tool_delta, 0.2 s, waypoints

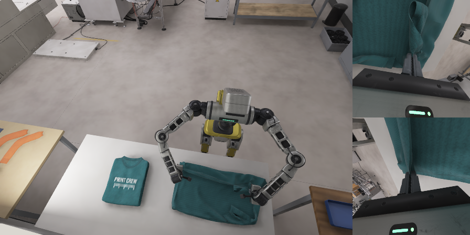R -47 1343 487, 12 81 57, -16 59 -80, 3. L 428 1303 309, 8 91 41, 18 -42 89, 3. Base. Camera 1391, -5 81 59, 100 6 0

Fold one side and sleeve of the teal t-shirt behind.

R499510504504500500498 L498473516500500500497 B500500500
